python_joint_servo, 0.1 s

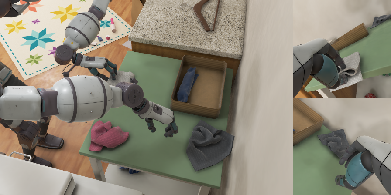R joints 137 39 -124 88 -107 41 -124, 901 -210 121, 0 0 -100, 100 9 0, 34, tips 21 31 153, 30 85 154, 6 85 154. L joints 106 39 -116 138 0 -111 117, 575 105 33, 46 13 -88, -84 -24 -48, 17, tips 21 -39 153, 30 -76 155, 6 -76 154. Torso joints 406. Camera 1004 -855 1079, -16 63 -76, 97 23 -1
right.servo_j([2.384, 0.682, -2.171, 1.532, -1.874, 0.724, -2.156])
right.gripper.move(0.034)
right.move_thumb(0.021, 0.031, 0.153)
right.move_index(0.030, 0.085, 0.154)
right.move_middle(0.006, 0.085, 0.154)
left.servo_j([1.843, 0.677, -2.024, 2.406, -0.008, -1.943, 2.050])
left.gripper.move(0.017)
left.move_thumb(0.021, -0.039, 0.153)
left.move_index(0.030, -0.076, 0.155)
left.move_middle(0.006, -0.076, 0.154)
torso.move(0.406)

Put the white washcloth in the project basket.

right.servo_j([2.386, 0.682, -2.171, 1.533, -1.873, 0.725, -2.156])
right.move_thumb(0.021, 0.030, 0.153)
right.move_index(0.030, 0.084, 0.154)
left.servo_j([1.853, 0.677, -2.043, 2.417, -0.028, -1.943, 2.048])
left.gripper.move(0.022)
left.move_thumb(0.021, -0.035, 0.153)
left.move_index(0.030, -0.080, 0.155)
left.move_middle(0.006, -0.080, 0.154)
